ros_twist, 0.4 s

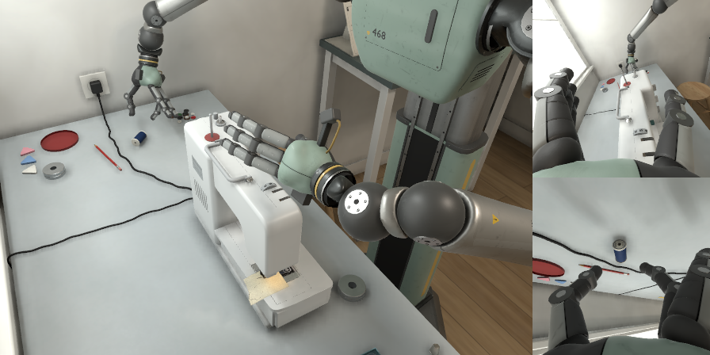R 442 -684 835, 40 29 -87, -60 80 -1, 56, tips 0 -38 145, 23 101 131, 0 35 147, -23 101 131. L 486 33 1149, -7 -99 -7, -90 10 -42, 126, tips 0 76 145, 23 -74 147, 0 -74 147, -23 -74 147. Base. Camera 856 511 1553, -47 -62 -63, -80 60 1

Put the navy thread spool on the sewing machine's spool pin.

right_twist: {linear: {x: 0.008, y: 0.005, z: -0.021}, angular: {x: 0.00, y: 0.00, z: 0.00}}
right_gripper: {position: 0.048}
right_thumb: {thumb_x: 0.000, thumb_y: 0.012, thumb_z: 0.000}
right_index: {index_x: 0.000, index_y: 0.000, index_z: 0.000}
right_middle: {middle_x: 0.000, middle_y: -0.012, middle_z: 0.001}
right_ring: {ring_x: 0.000, ring_y: 0.000, ring_z: 0.000}
left_twist: {linear: {x: 0.000, y: 0.000, z: 0.000}, angular: {x: 0.00, y: 0.00, z: 0.00}}
left_gripper: {position: 0.126}
left_thumb: {thumb_x: 0.000, thumb_y: 0.000, thumb_z: 0.000}
left_index: {index_x: 0.000, index_y: 0.000, index_z: 0.000}
left_middle: {middle_x: 0.000, middle_y: 0.000, middle_z: 0.000}
left_ring: {ring_x: 0.000, ring_y: 0.000, ring_z: 0.000}
cmd_vel: {linear: {x: 0.000, y: 0.000}, angular: {z: 0.000}}
